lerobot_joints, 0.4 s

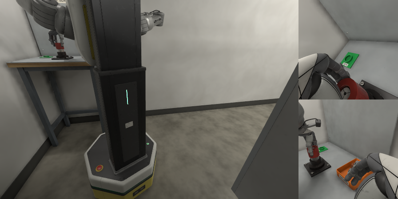R joints 85 79 -65 127 -95 45 -101, 484 -79 1052, -9 59 -81, 99 17 2, 66, tips 12 10 134, 25 92 135, 7 92 135, -11 44 71. L joints 123 57 -124 116 77 -67 119, 669 225 993, 0 1 -100, -79 -61 0, 49, tips 13 -18 134, 25 -83 135, 7 -84 135, -11 -77 132. Torso joints 613. Base. Camera -693 218 1022, 74 -51 -43, -56 -83 1
{"right_j1.pos": 85.0, "right_j2.pos": 79.4, "right_j3.pos": -65.1, "right_j4.pos": 127.4, "right_j5.pos": -94.7, "right_j6.pos": 45.1, "right_j7.pos": -100.7, "right_grip.pos": 64, "right_thumb_x.pos": 11.9, "right_thumb_y.pos": 9.6, "right_thumb_z.pos": 133.5, "right_index_x.pos": 25.3, "right_index_y.pos": 91.6, "right_index_z.pos": 135.1, "right_middle_x.pos": 6.6, "right_middle_y.pos": 91.9, "right_middle_z.pos": 135.1, "right_ring_x.pos": -10.8, "right_ring_y.pos": 43.7, "right_ring_z.pos": 71.0, "left_j1.pos": 123.0, "left_j2.pos": 57.0, "left_j3.pos": -124.3, "left_j4.pos": 116.3, "left_j5.pos": 76.6, "left_j6.pos": -67.1, "left_j7.pos": 119.3, "left_grip.pos": 47, "left_thumb_x.pos": 13.2, "left_thumb_y.pos": -17.7, "left_thumb_z.pos": 133.8, "left_index_x.pos": 25.1, "left_index_y.pos": -82.6, "left_index_z.pos": 135.5, "left_middle_x.pos": 6.9, "left_middle_y.pos": -83.8, "left_middle_z.pos": 135.2, "left_ring_x.pos": -11.2, "left_ring_y.pos": -76.8, "left_ring_z.pos": 131.5, "t1.pos": 613.0, "forward.pos": 0.0, "left.pos": 0.0, "turn_left.pos": 0.0}

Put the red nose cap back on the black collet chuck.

{"right_j1.pos": 84.9, "right_j2.pos": 79.4, "right_j3.pos": -65.1, "right_j4.pos": 127.4, "right_j5.pos": -94.8, "right_j6.pos": 45.1, "right_j7.pos": -100.7, "right_grip.pos": 64, "right_thumb_x.pos": 11.7, "right_thumb_y.pos": 9.5, "right_thumb_z.pos": 133.5, "right_index_x.pos": 25.3, "right_index_y.pos": 91.8, "right_index_z.pos": 135.2, "right_middle_x.pos": 6.6, "right_middle_y.pos": 91.8, "right_middle_z.pos": 135.1, "right_ring_x.pos": -10.7, "right_ring_y.pos": 43.7, "right_ring_z.pos": 71.1, "left_j1.pos": 117.9, "left_j2.pos": 70.3, "left_j3.pos": -121.9, "left_j4.pos": 117.9, "left_j5.pos": 70.9, "left_j6.pos": -38.4, "left_j7.pos": 69.0, "left_grip.pos": 33, "left_thumb_x.pos": 13.2, "left_thumb_y.pos": -57.5, "left_thumb_z.pos": 121.8, "left_index_x.pos": 22.5, "left_index_y.pos": -58.3, "left_index_z.pos": 129.6, "left_middle_x.pos": 7.0, "left_middle_y.pos": -70.6, "left_middle_z.pos": 132.1, "left_ring_x.pos": -11.2, "left_ring_y.pos": -76.8, "left_ring_z.pos": 131.5, "t1.pos": 613.9, "forward.pos": 0.1, "left.pos": 0.2, "turn_left.pos": 0.0}
